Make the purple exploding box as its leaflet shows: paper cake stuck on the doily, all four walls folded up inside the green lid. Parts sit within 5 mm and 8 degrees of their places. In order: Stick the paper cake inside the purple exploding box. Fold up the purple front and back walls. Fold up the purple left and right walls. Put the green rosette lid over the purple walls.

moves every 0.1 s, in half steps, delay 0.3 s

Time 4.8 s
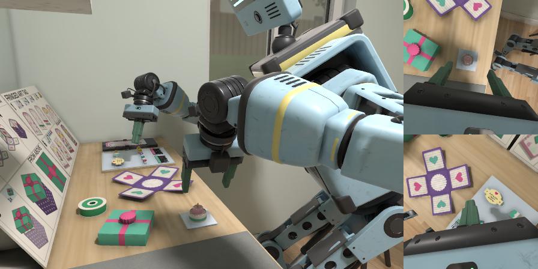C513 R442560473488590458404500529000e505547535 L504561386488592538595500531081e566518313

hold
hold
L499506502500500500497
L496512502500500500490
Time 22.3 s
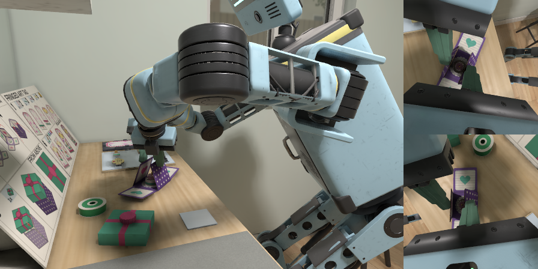C513 R455565443492587451401500516000e507552520 L472566438507587549599500485000e506497347

R441518522508506499500 L557518479492508501500
R451518533506502499500 L551518471494502501500
R471512543506500499500 L535516462494500501500
R498498560507500498500 L506502444493500502500
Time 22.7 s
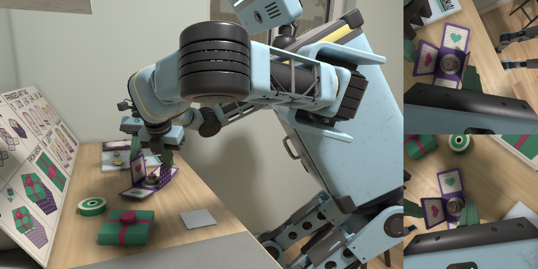C513 R445566447487590459405500531000e504547518 L482567435513590541595501469000e508496345

R524486573510500497510e506512548 L478486431490500503510e533500465
R549492567512500497509 L455488434488500503508
R567504551514500496513e515522555 L439500444488500503514
R581516536514500496500e515510565 L424514458486500504500
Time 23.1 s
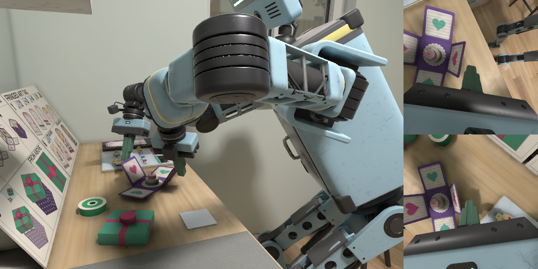C513 R442567458488592463405500531000e504546525 L486568424512592537595501469000e514496337

R591524526512500494510e513498571 L415522469486500504518
R592526522512498494500e510486571 L415526476486500504500
R586526520512498494503e506478561 L421526478486500504500
R566518514508500493500e506486538 L440518483491500505500
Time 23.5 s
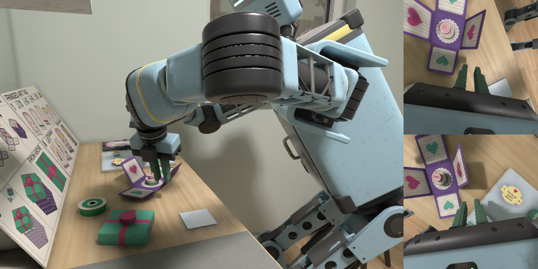C513 R457568468490596473405499532024e507549539 L472569413509596528595500469024e512496340

R542512508504500495500 L463512489495500503500
R522506505502500497500 L482506494
L496502499499500502503
hold
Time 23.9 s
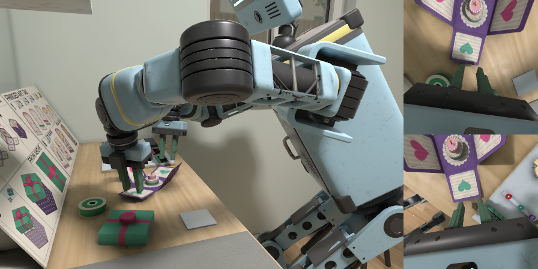C513 R474573472493598480405499531030e509547548 L456574408507598520595500468028e506497347

hold
hold
hold
hold
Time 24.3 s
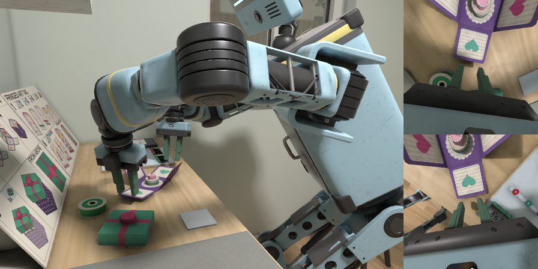C513 R475573472494598480405500532030e509547549 L456575408506598519595500468031e506497347

R500506500 L499506502
R497514500 L498514503
R494524501 L496524502
R493528502 L496528502
R496526499 L498526503
R497520498 L499518504
